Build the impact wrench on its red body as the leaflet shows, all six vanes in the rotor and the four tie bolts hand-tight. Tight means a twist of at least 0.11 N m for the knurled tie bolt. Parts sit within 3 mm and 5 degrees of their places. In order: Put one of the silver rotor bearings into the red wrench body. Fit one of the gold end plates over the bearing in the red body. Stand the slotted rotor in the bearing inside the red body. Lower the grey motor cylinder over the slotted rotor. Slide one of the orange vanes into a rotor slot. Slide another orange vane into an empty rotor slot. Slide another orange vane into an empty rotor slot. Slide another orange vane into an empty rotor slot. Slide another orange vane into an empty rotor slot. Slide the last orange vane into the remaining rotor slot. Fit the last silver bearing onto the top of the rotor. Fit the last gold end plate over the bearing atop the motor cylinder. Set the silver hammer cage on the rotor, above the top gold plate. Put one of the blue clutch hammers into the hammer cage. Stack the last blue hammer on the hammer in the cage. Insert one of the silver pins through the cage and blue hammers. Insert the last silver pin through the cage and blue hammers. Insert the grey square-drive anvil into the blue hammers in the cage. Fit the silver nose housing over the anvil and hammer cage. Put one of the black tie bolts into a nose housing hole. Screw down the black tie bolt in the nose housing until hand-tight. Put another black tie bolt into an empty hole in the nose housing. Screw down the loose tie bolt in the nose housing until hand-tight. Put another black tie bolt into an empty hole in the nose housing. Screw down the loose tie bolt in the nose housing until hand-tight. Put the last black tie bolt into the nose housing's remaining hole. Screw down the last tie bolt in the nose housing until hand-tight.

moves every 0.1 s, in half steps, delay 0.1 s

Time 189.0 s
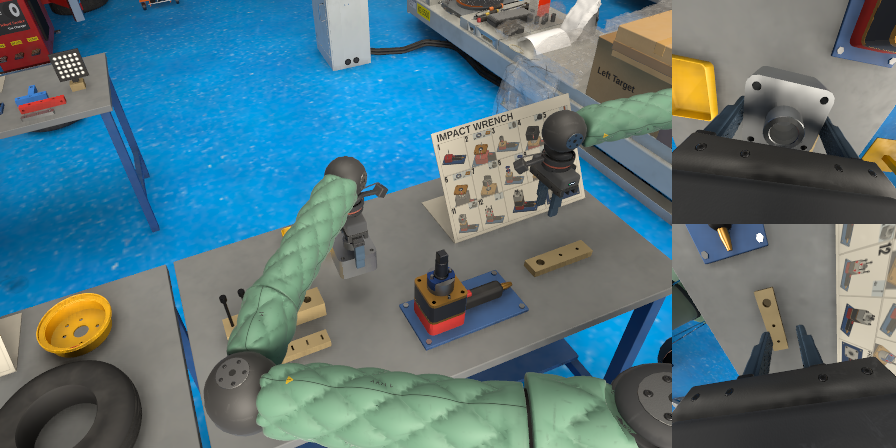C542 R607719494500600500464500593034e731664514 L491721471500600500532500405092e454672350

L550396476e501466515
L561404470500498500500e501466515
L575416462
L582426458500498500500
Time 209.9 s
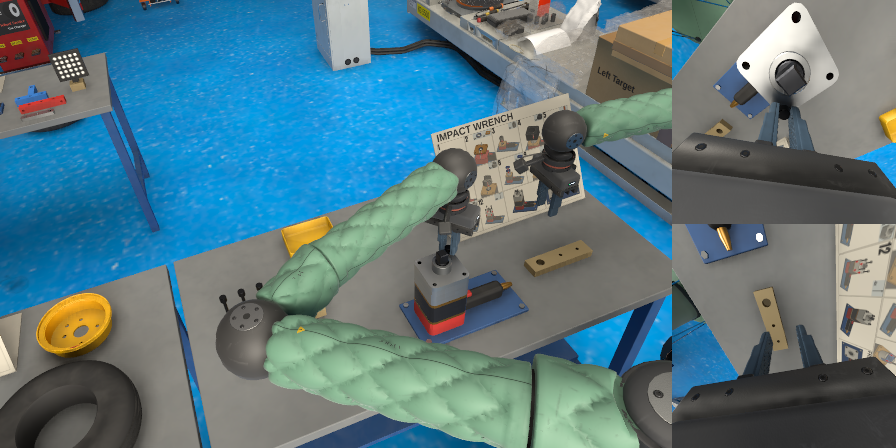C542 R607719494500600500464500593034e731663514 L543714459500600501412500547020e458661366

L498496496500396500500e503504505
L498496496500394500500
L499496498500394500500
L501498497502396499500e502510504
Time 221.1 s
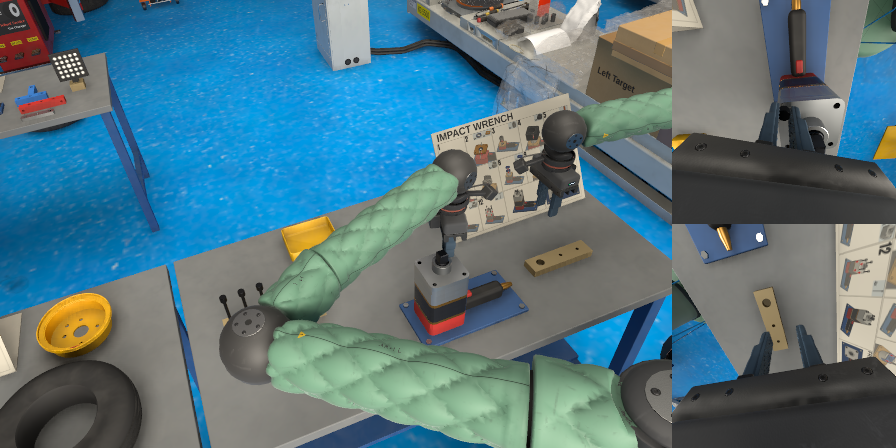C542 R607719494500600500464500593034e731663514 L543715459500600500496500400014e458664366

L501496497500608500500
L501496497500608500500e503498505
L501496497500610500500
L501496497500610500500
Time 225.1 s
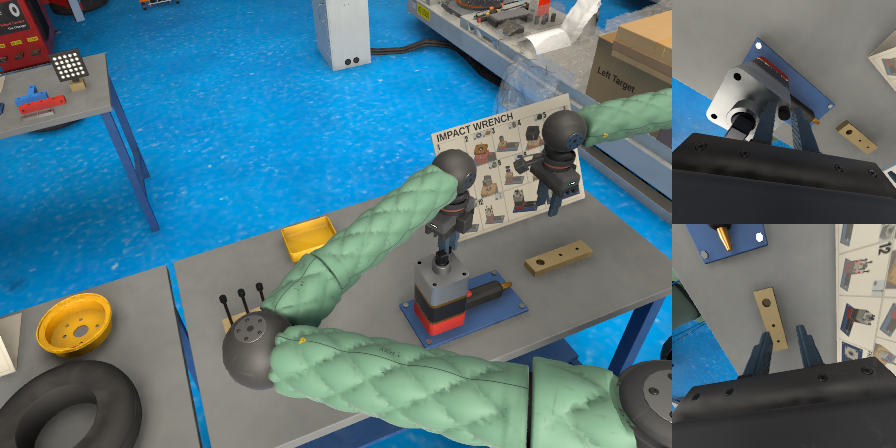C542 R607719494500600500464500593034e731663514 L543715459500600499561500579022e459669366

L501496497501388502496
L501498497502392499500e504510505
L501498497502400499488
hold
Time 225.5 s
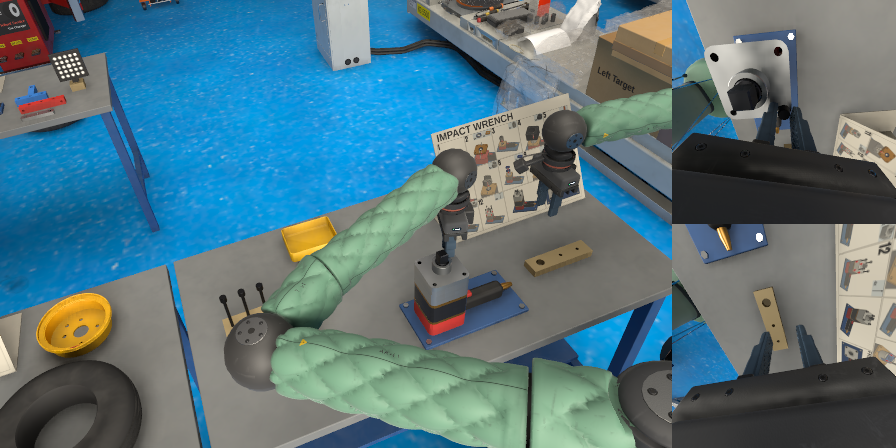C542 R607719494500600500464500593034e731663514 L543715459500600500484500599018e459670366

L499498498500502500500
L499498498500556500500
L499498498500592500500
L499498498500606500500e499492503
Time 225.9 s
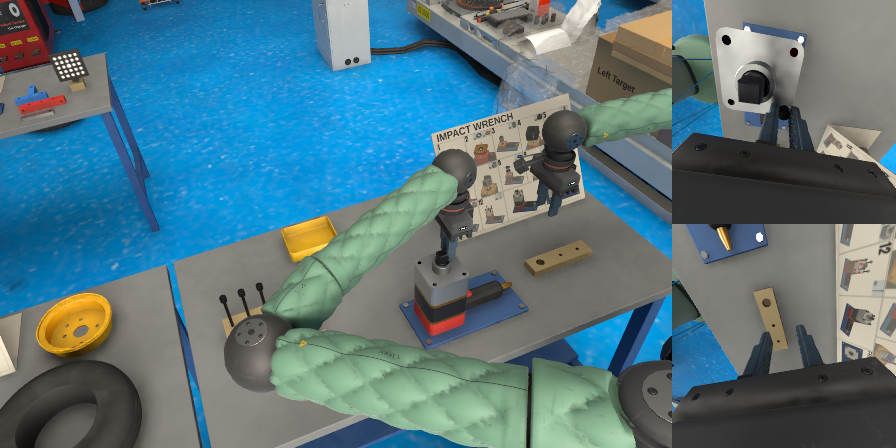C542 R607719494500600500464500593034e731663514 L543715459500600500478500598015e459670366

L501498497500610500500
L501498497500612500500
L501498497500610500500
L501498497500608500500e499494503
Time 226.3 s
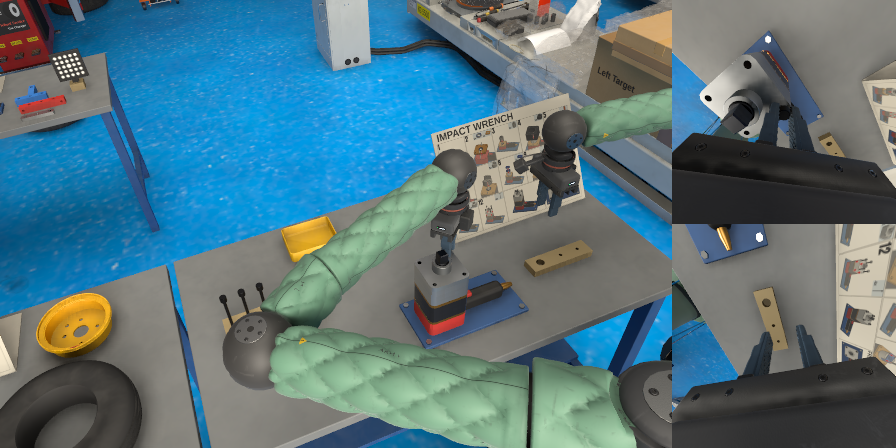C542 R607719494500600500464500593034e731664514 L543715459500600500555500584015e459669366

L499498498500610500500
L499498498500610500500
L499496498500612500500
L501496497500610500500e499494503
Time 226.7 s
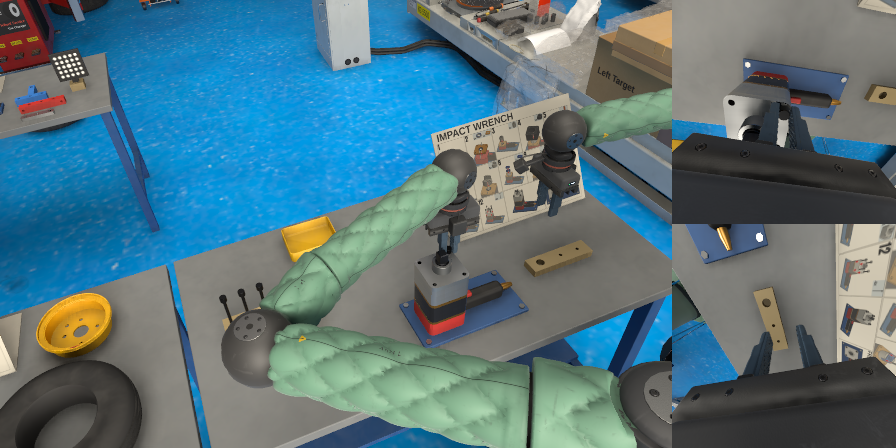C542 R607719494500600500464500593034e731664514 L543715459500600500598500519015e459667366

L501496497500608500500
L501496497500610500500
L501496497500610500500e503500505
L501496497500610500500
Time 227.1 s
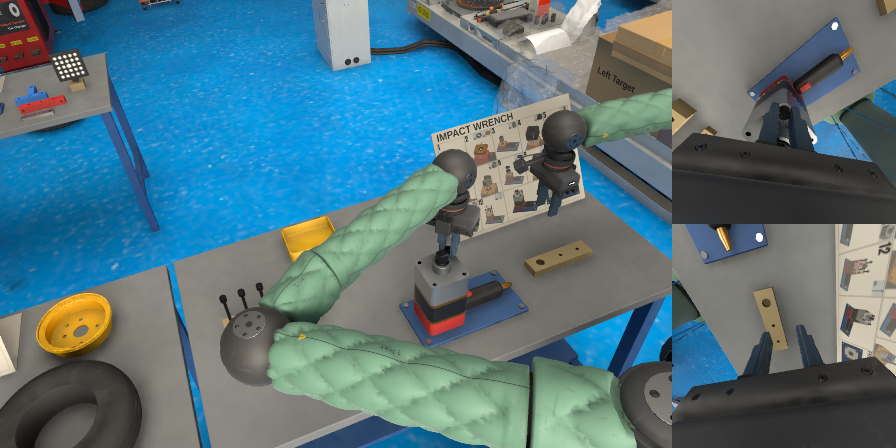C542 R607719494500600500464500593034e731664514 L543715459500600500582500442015e458666366

L499496498500612500500e503496505
L499496498500610500500
L499496498500610500500
L499496498500610500500e499494503
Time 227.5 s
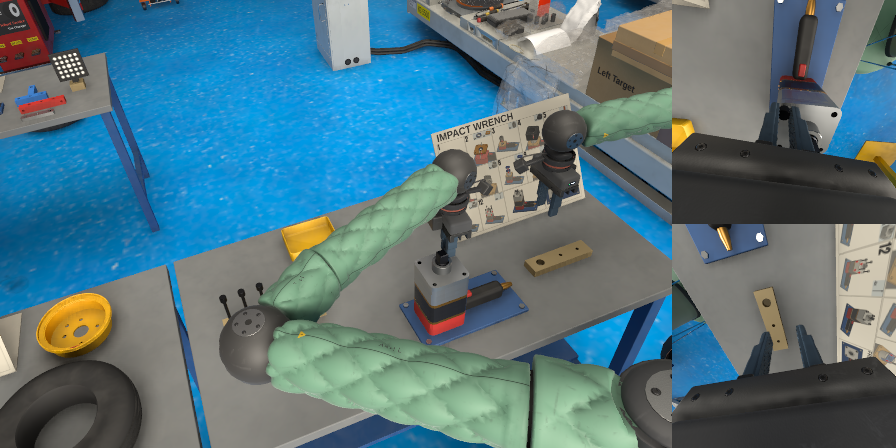C542 R607719494500600500464500593034e731663514 L543715459500600500515500401015e458665366

L501496497500610500500
L501496497500608500500
L501496497500608500500
L501496497500612500500e499496503
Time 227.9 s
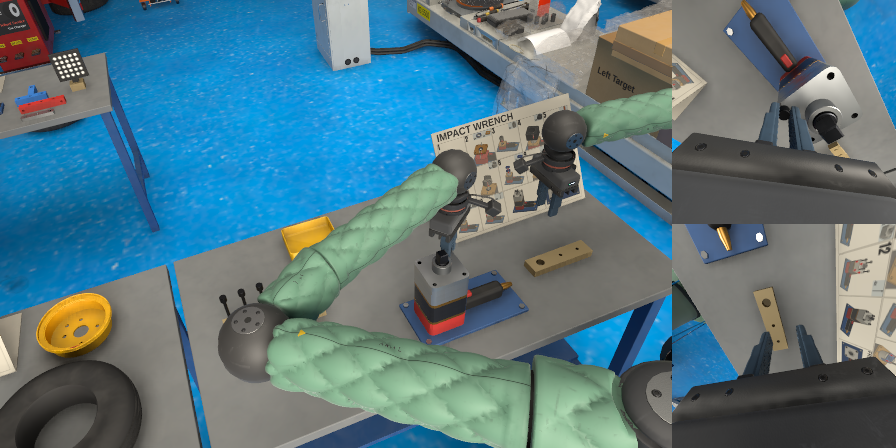C542 R607719494500600500464500593034e731663514 L543715459500600500440500420015e458664366

L501496497500612500500
L501496497500610500500
L499496498500610500500e503500505
L499496498500612500500
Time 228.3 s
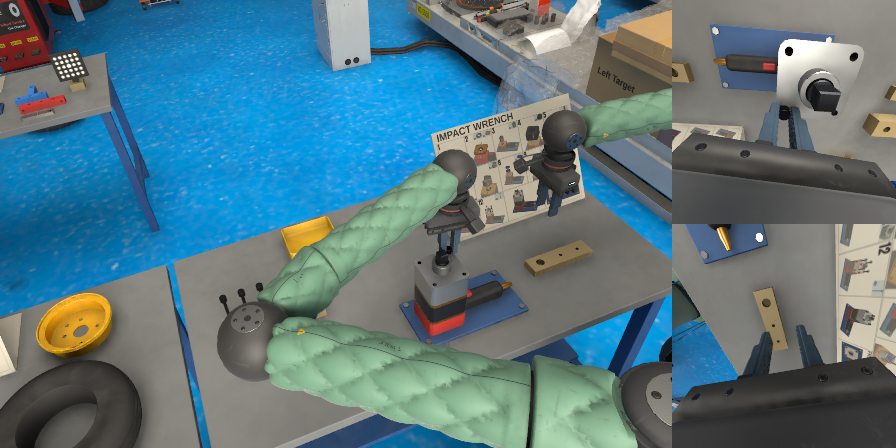C542 R607719494500600500464500593034e731664514 L543715459500600500401500488015e458663366

L499496498500604500500
L501496497500564500500
L501496497500526500500
hold
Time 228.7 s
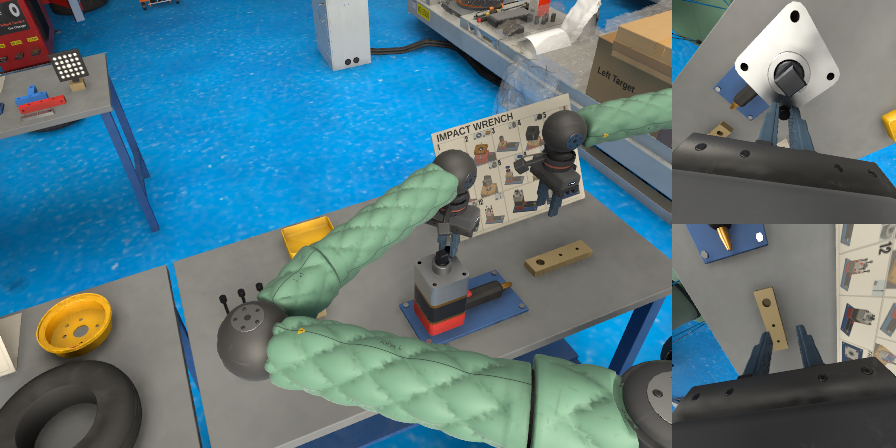C542 R607719494500600500464500593034e731663514 L543715459500600500416500554015e458662366

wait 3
L501494497
hold
hold
L501496497500488500514e503500507
L501496497500470500507
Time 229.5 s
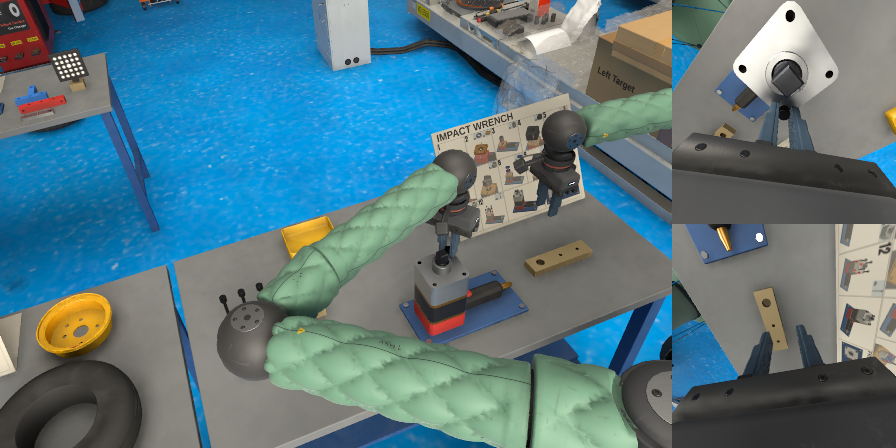C542 R607719494500600500464500593034e731663514 L543715459500600500417500555015e458662366

L501496497500438500500
L501498497500408500500e503510505
L499498498500394500500
L499498498500390500500e503508505
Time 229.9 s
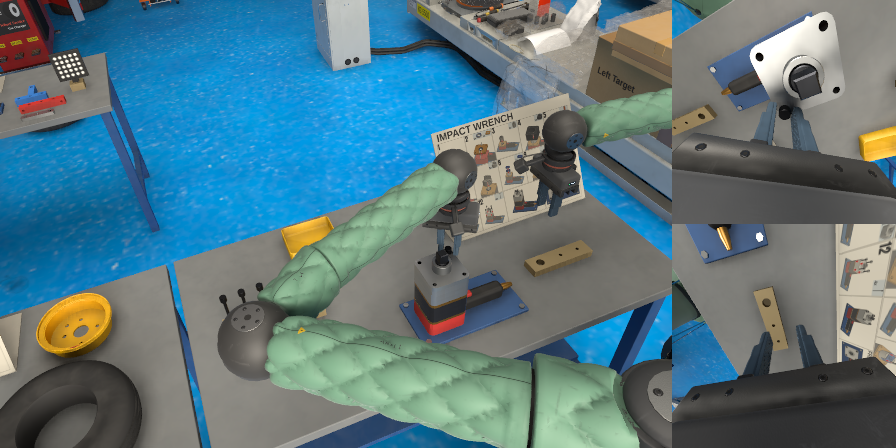C542 R607719494500600500464500593034e731663514 L543715459500600500401500516022e458662366

L500498496500388500500
L501496497500390500500e503508505
L501498497500390500500
L499498498500392500500e503508505
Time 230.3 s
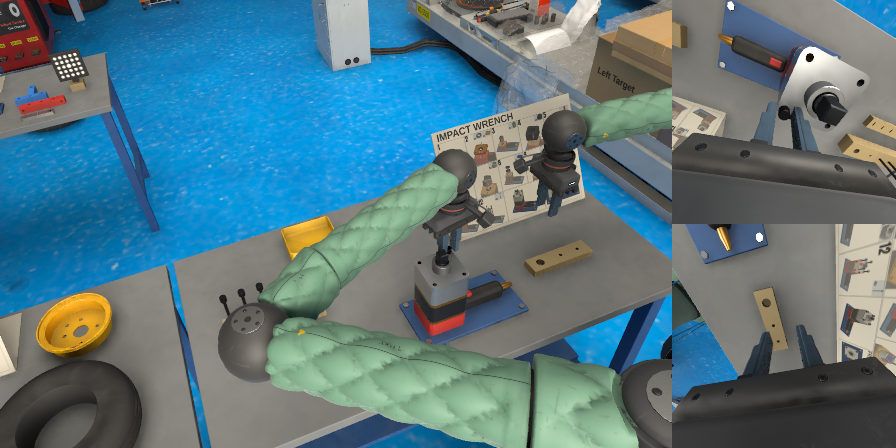C542 R607719494500600500464500593034e731663514 L543715459500600500420500440022e458663366

L498498496500390500500
L499496498500390500500
L501496497500390500500e503504507
L501498497500388500500
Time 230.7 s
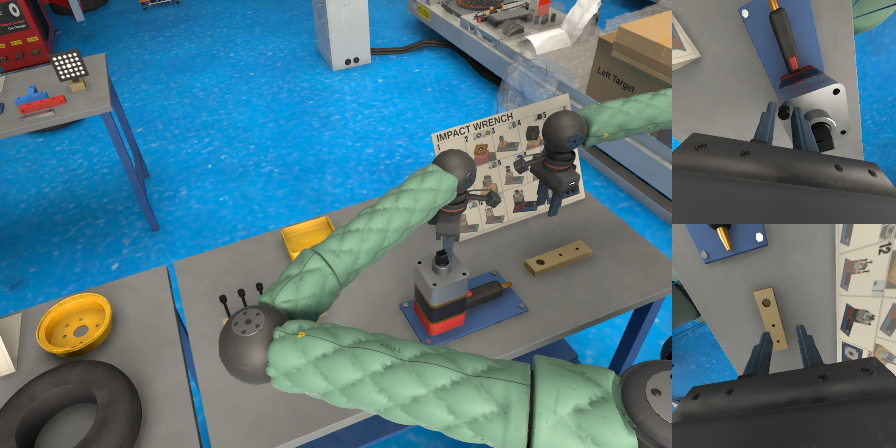C542 R607719494500600500464500593034e731663514 L543715459500600500487500401022e458665366

L501498497500390500500
L500498496500392500500
L499496498500390500500e503508505
L499496498500390500500
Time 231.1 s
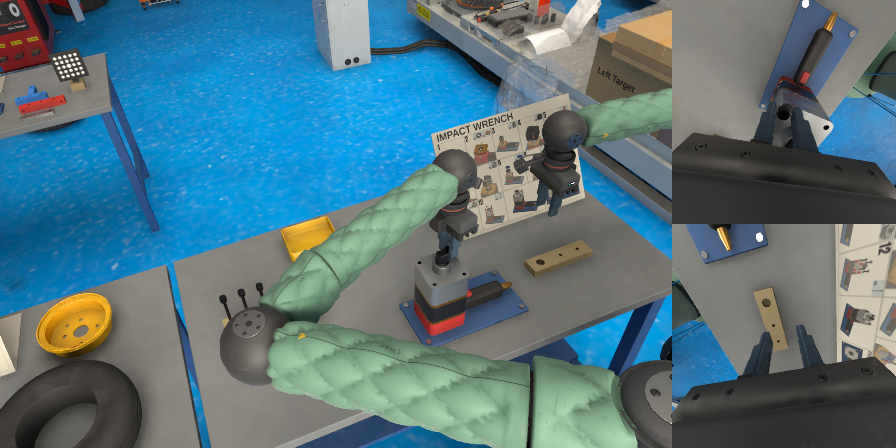C542 R607719494500600500464500593034e731663514 L543715459500600500563500422022e458666366

L501496497500388500500
L501498497500390500500e503508505
L501498497500392500500
L499498498500390500500
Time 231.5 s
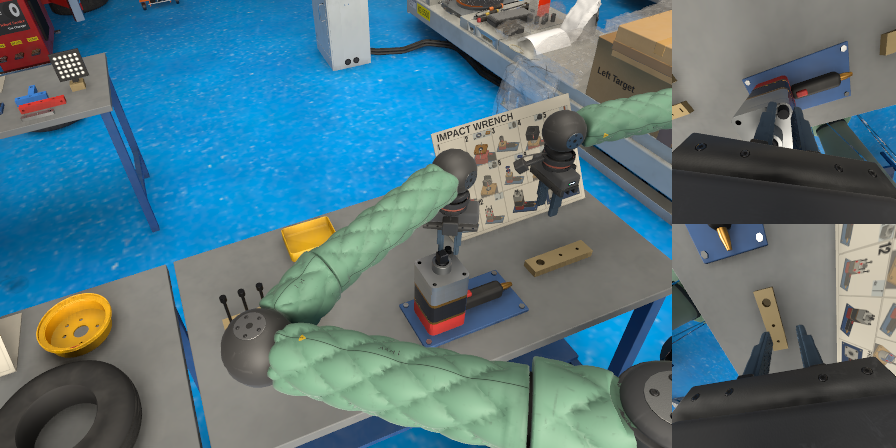C542 R607719494500600500464500593034e731664514 L543715459500600500600500492022e459667366

L501498497500388500500e502512504
L498498496500392500500
L499496498500392500500
L501498497500392500500e502510504
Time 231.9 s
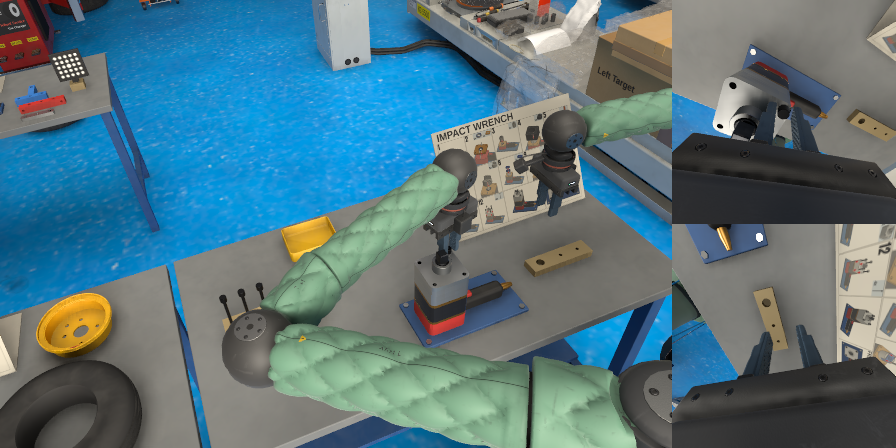C542 R607719494500600500464500593034e731663514 L543715459500600500575500566022e459668366

L501496497502392499500
L501496497502390499497
L501498497500390500500e503508505
L499498498500398500500
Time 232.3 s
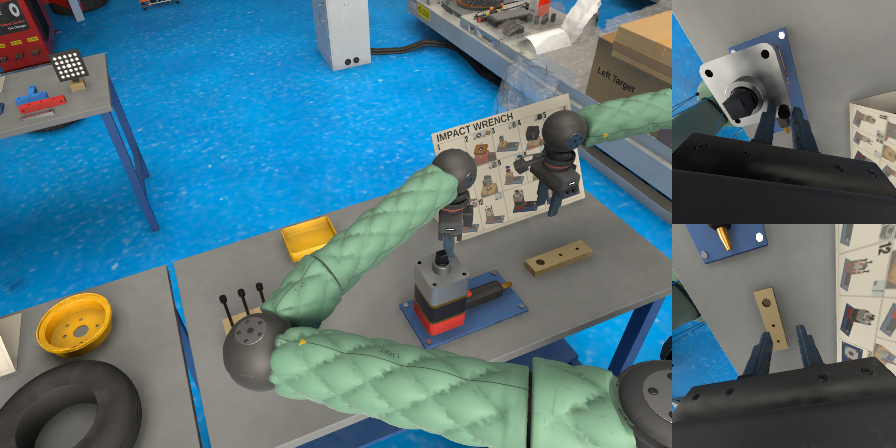C542 R607719494500600500464500593034e731663514 L543714459500600500505500600022e459670366

L499498498500446500488
L500498496500504500500
L501498497500554500500
L501498497500586500500
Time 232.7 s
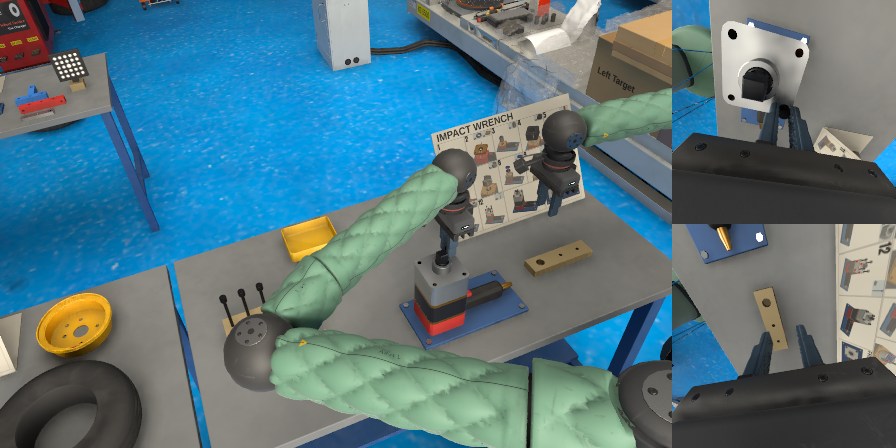C542 R607719494500600500464500593034e731663514 L543714459500600500466500594014e459670366

L501498497500604500500e499496503
L501498497500606500500
L501498497500604500500
L501498497500606500500
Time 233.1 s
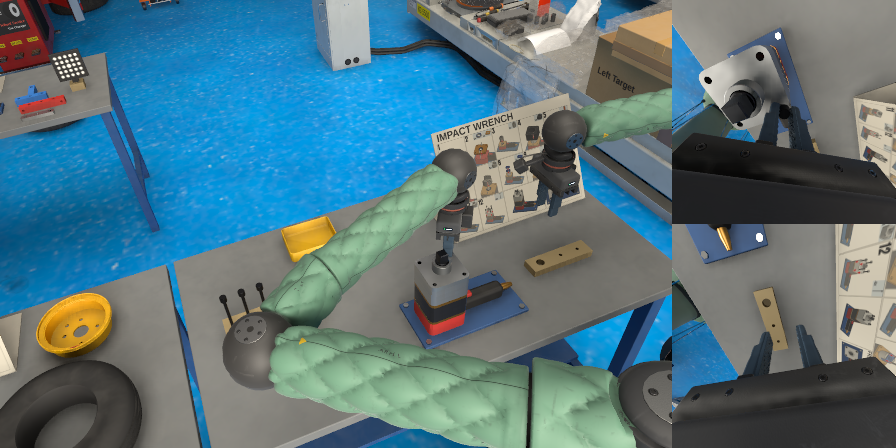C542 R607719494500600500464500593034e731664514 L543714459500600500533500595014e459669366

L501498497500604500500e499494503
L501498497500604500500
L501498497500606500500
L501498497500604500500
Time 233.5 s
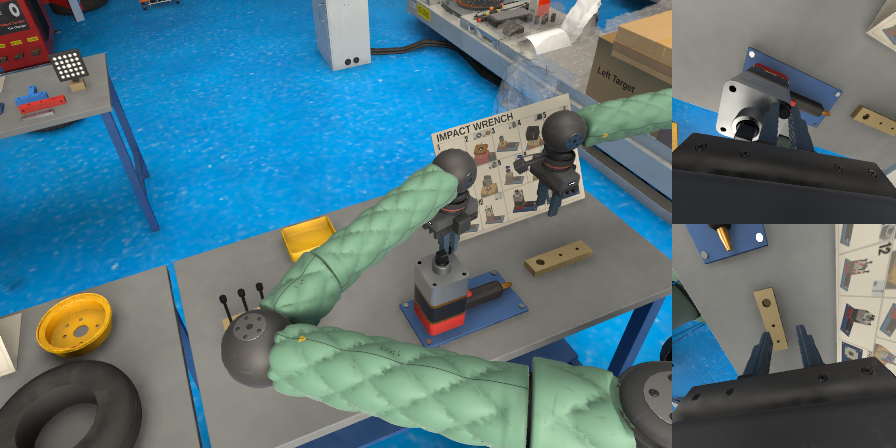C542 R607719494500600500464500593034e731664514 L543714459500600500589500545014e459667366

L501496497500604500500e503498505
L501496497500604500500
L501496497500606500500e499494503
L501496497500606500500
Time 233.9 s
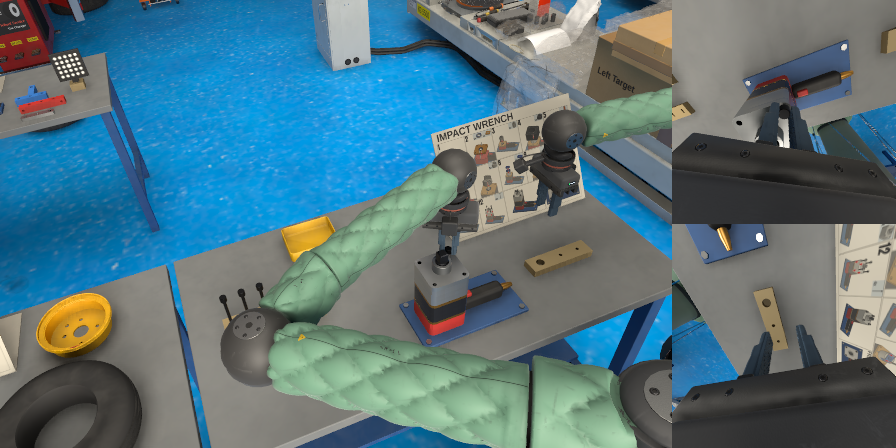C542 R607719494500600500464500593034e731663514 L543715459500600500596500471014e459666366

L501496497500604500500
L501496497500604500500e503498505
L501496497500606500500
L501496497500604500500
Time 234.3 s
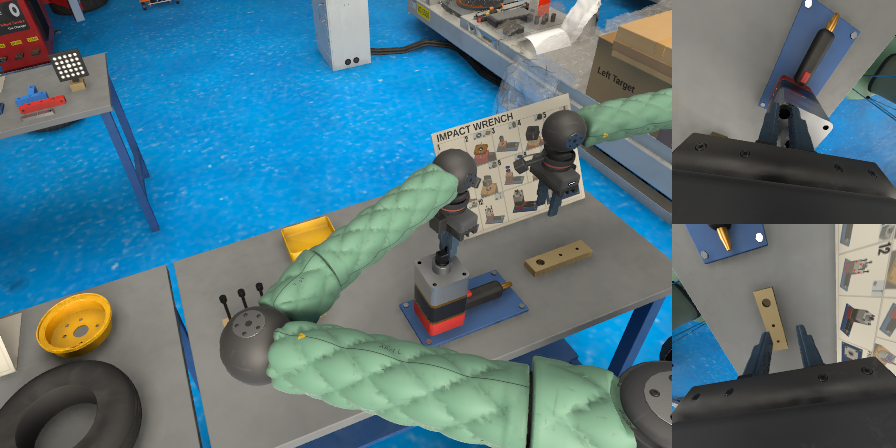C542 R607719494500600500464500593034e731663514 L543715459500600500549500413014e458665366

L501496497500602500500e499494503
L501496497500606500500
L501496497500606500500
L501496497500606500500
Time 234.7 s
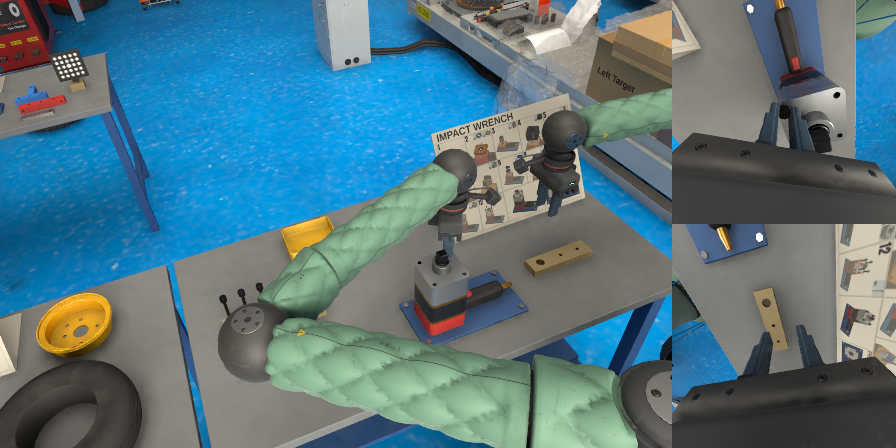C542 R607719494500600500464500593034e731664514 L543715459500600500475500403015e458664366

L501496497500608500500
L499496498500598500500e503498505
L499496498500562500500
hold
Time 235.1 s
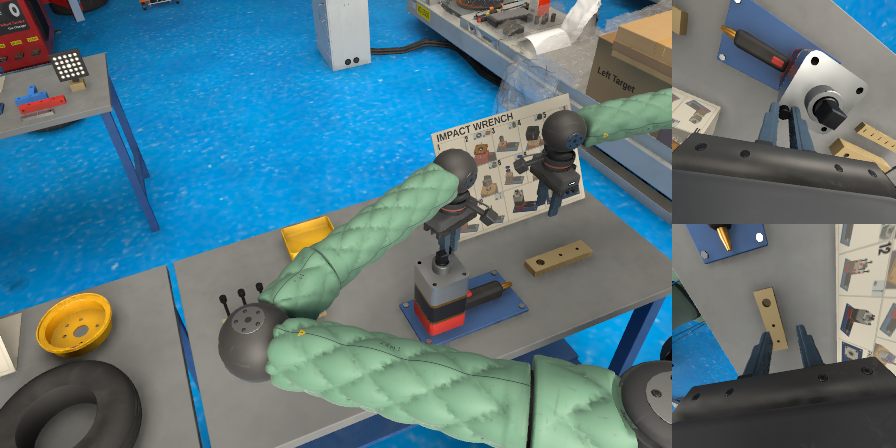C542 R607719494500600500464500593034e731663514 L543714459500600500416499446015e458663367

L501496497
L501496497500500500500
L501496497500506500500
L501496497500540500500
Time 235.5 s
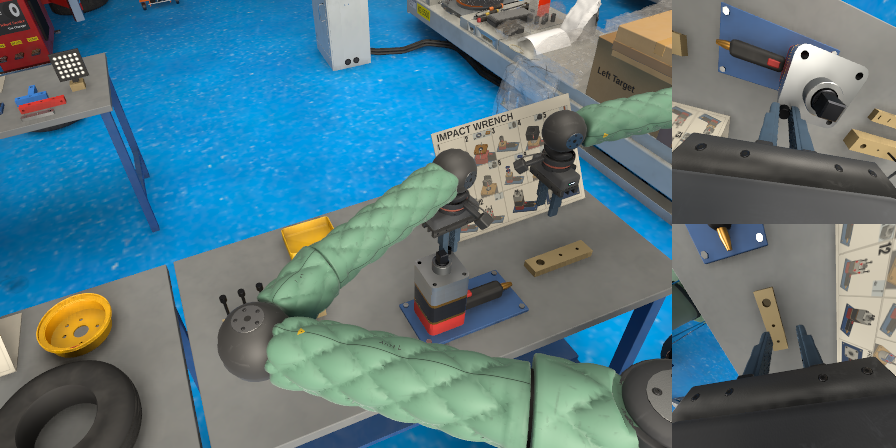C542 R607719494500600500464500593034e731663514 L543714459500600500411500455014e458663366

L501496497500568500500
L501496497500554500500
hold
L501496497500504500500
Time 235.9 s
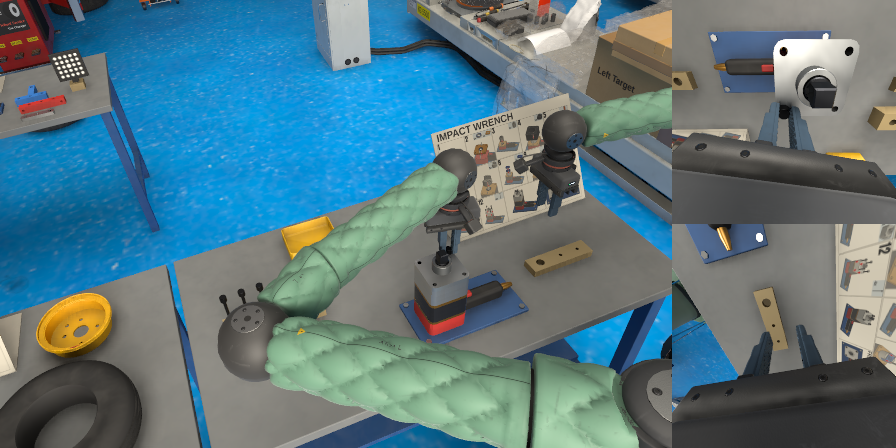C542 R607719494500600500464500593034e731663514 L543714459500600500401500487015e458663366

hold
L501496497502502499515
L501496497502502499509
hold
hold
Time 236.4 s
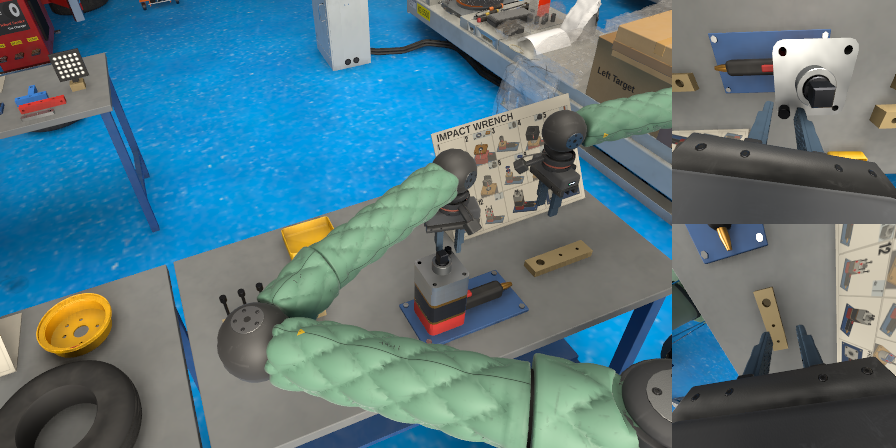C542 R607719494500600500464500593034e731663514 L543714459500600500401500489026e458663366

L499496498
L499480498
L495464498500498500500e499480503
L478462495500490500500
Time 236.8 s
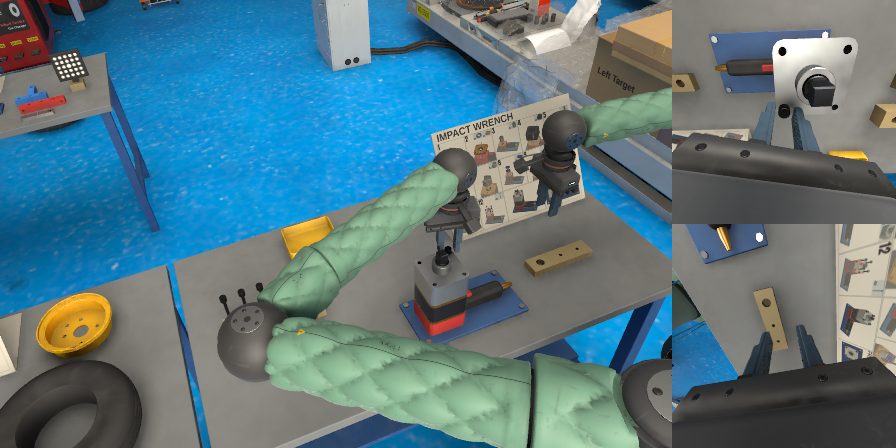C542 R607719494500600500464500593034e731663514 L543713459500600500401500489024e458662366

L456470492500482500500
L435478489500472500500
L420488490500466500500
L411496490500462500500
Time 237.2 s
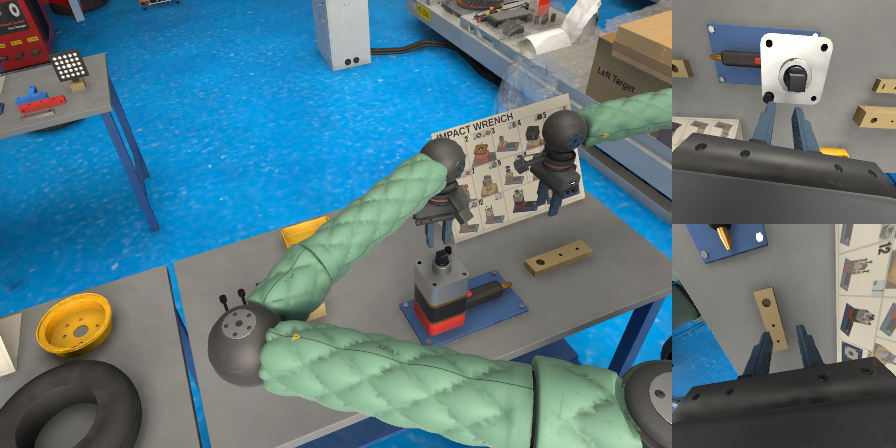C542 R607719494500600500464500593034e731663514 L535707458500600500403500477024e456659360

L408500489500462500503
L410502488500462500500e490498452
L412504489500462500500
L413504491501462502500
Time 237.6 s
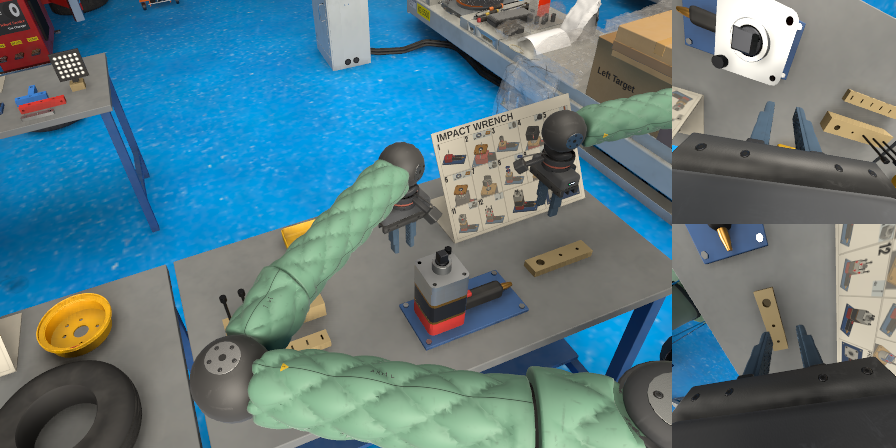C542 R607719494500600500464500593034e731664514 L516707456500600500413500451027e453658347

L411506490501462502500
L411508490500462500500
L412508489500462500500
L411508490500462500500e497500470
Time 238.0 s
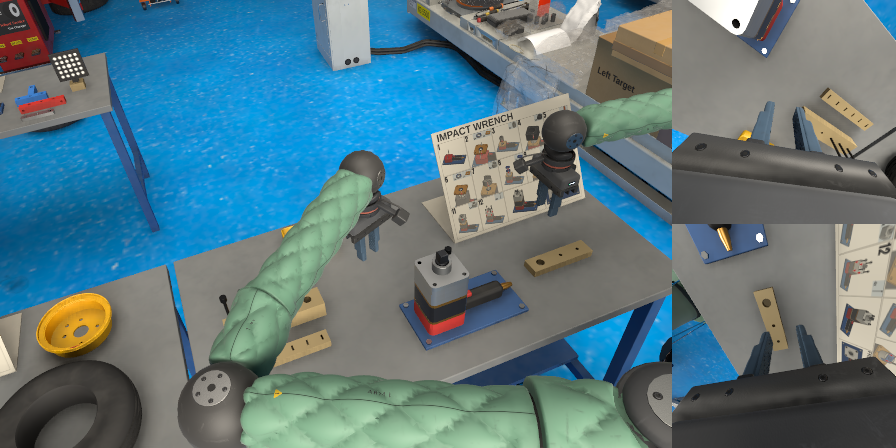C542 R607719494500600500464500593034e731664514 L497709455501600500430500428027e451659336

L413508491501462502500
L411508490499462503500
L415512490498462501503
L412510489500462500500
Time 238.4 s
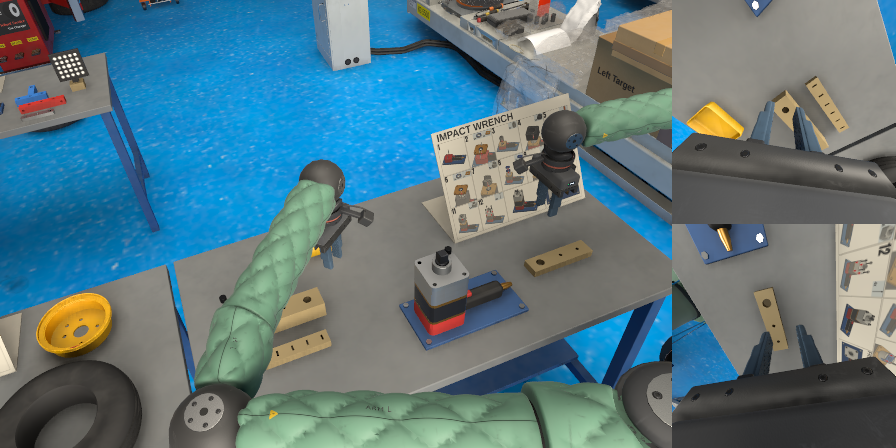C542 R607719494500600500464500593034e731664514 L477711453500600500453500412027e451659329

L413510491501464502500
L413510491501462502500e500504496
L412512489501462502500e500500500
L412510489501462502500
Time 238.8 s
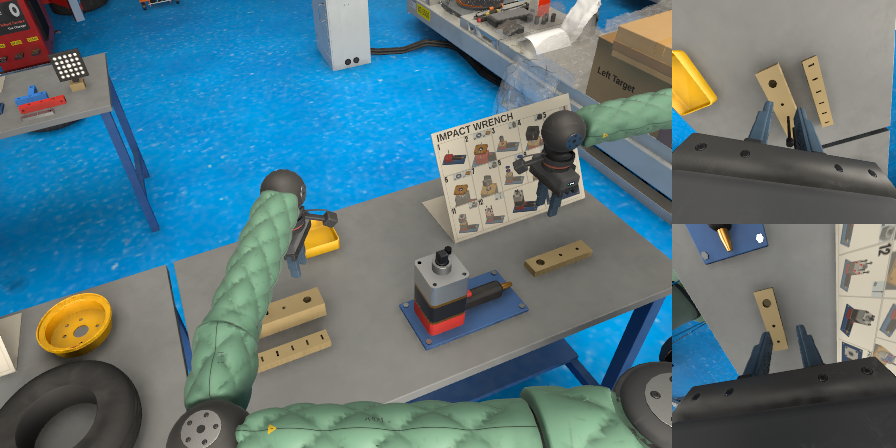C542 R606719494500600500464500593034e731663514 L458714451500600500479500402030e450660324

L416510492500464500500
L430508494500468500500
L448506494501476502500
L471500496501488502500
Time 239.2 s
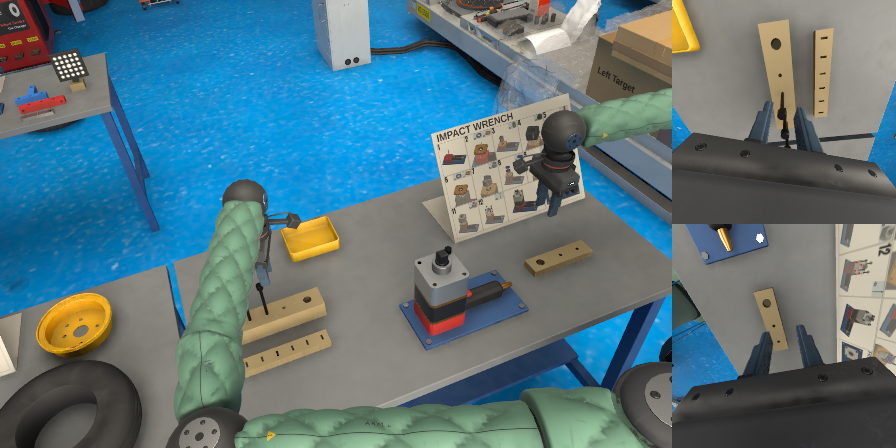C542 R606719494500600500464500593034e731664514 L441717449501600500505500400030e450661322

hold
hold
hold
hold
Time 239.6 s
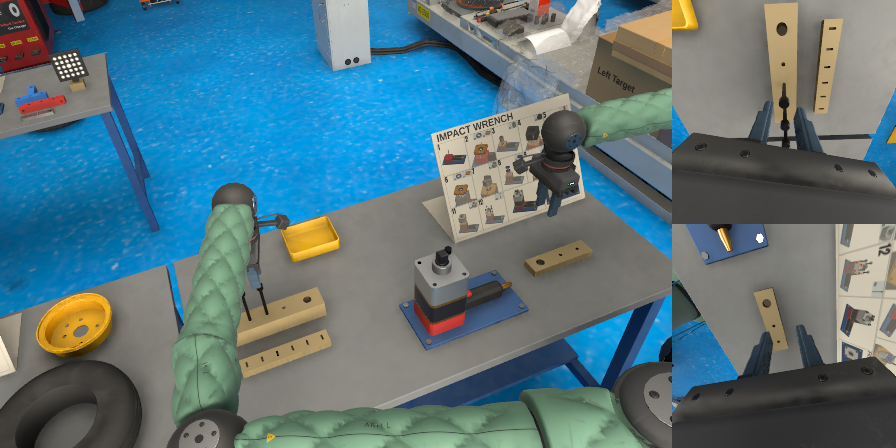C542 R606719494500600500464500593034e731663514 L437718448500600500511500401030e450661322

hold
L504496500
L505496502
hold
hold
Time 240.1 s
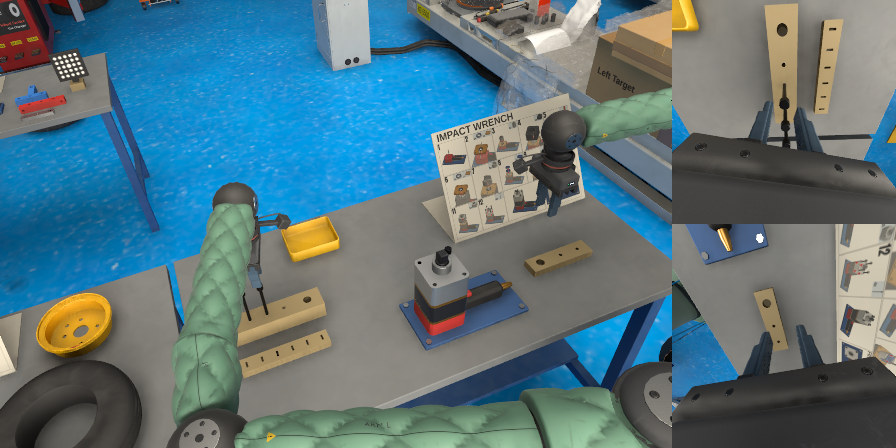C542 R606719494500600500464500593034e731664514 L437718449500600500510500401030e450661322

hold
L504516498
L504532498
L503532496
L504520498
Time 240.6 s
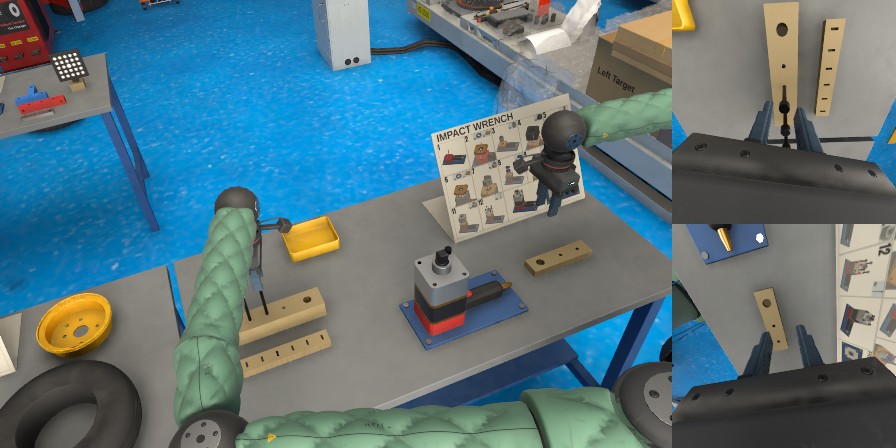C542 R607719494500600500464500593034e731664514 L437722449500600500510500401030e451663322

L504508498
L503500501
L502496499
L504496498500498500477
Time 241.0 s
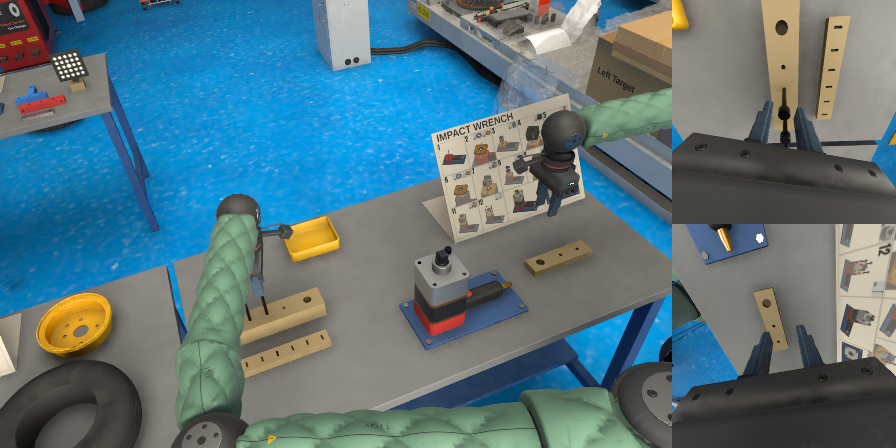C542 R606719494500600500464500593034e731663514 L437725449500600500510500401030e451664322

hold
hold
hold
L503482501
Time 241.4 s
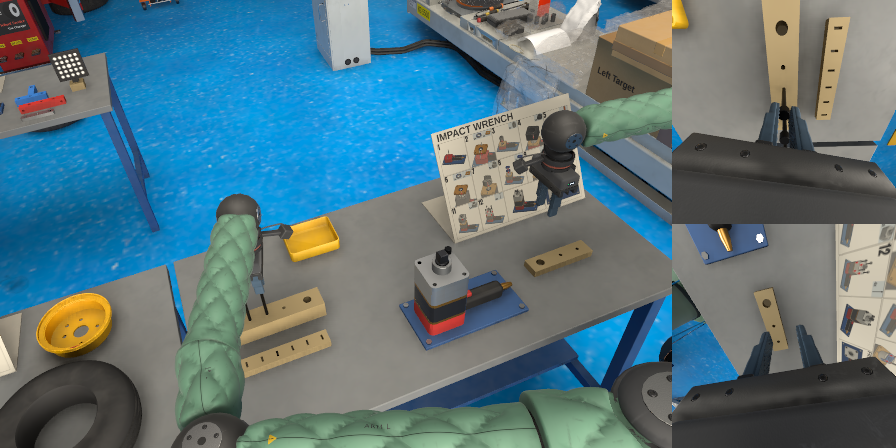C542 R606719494500600500464500593034e731664514 L437725448500600500511500401014e451664322

L503458501e500488518
L502434499e499476516
L504424498
L513424498501496502500
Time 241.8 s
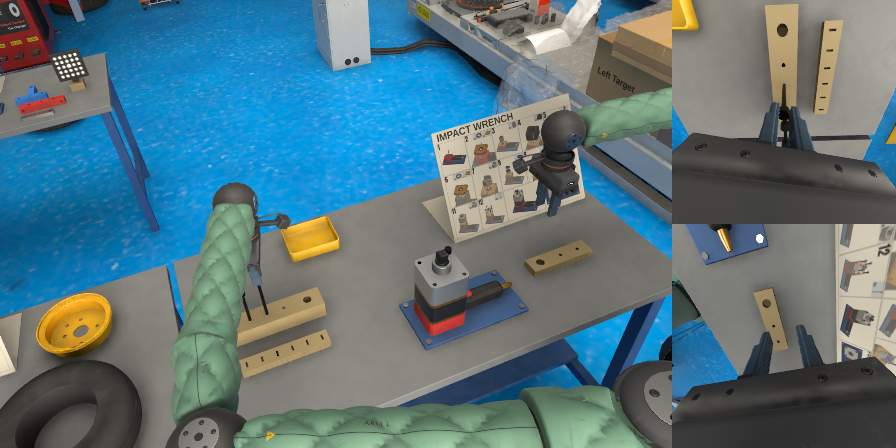C542 R606719494500600500464500593034e731663514 L437716448500600500511500401014e450661322

L529430495498488501500
L550436494498478501500
L571446490500470500500
L582452490500464500500
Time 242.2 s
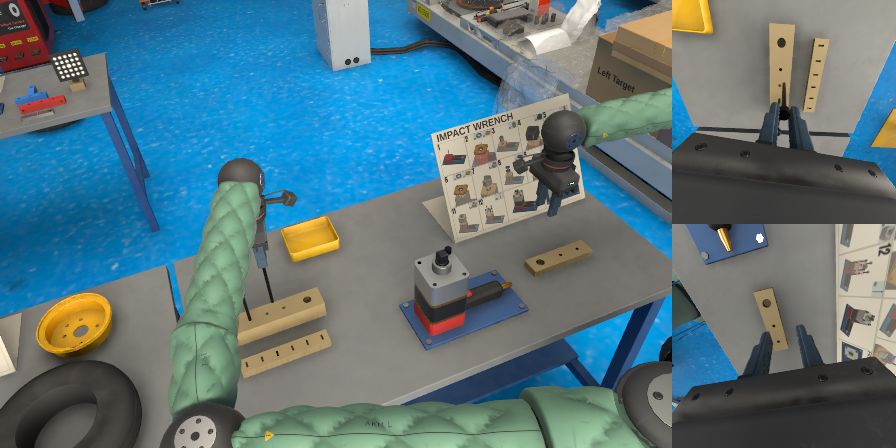C542 R606719494500600500464500593034e731663514 L444702448499600500523500403014e450657321

L588456489500460500500e498488510
L588460489499460498500e501486515
L587464487499460498500
L585468488500460500500
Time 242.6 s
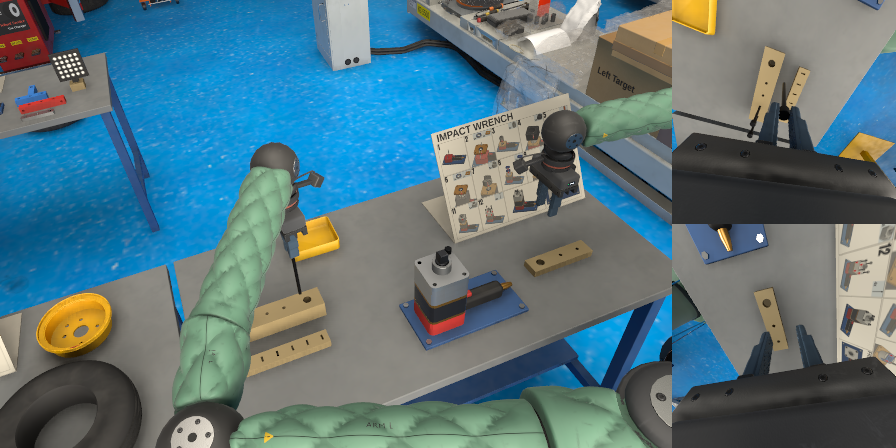C542 R607719494500600500464500593034e731663514 L462694445500600500549500413014e450654320

L588470489500460500500
L588472489499460498500
L586474490499460498500
L588474489500460500500e501488530
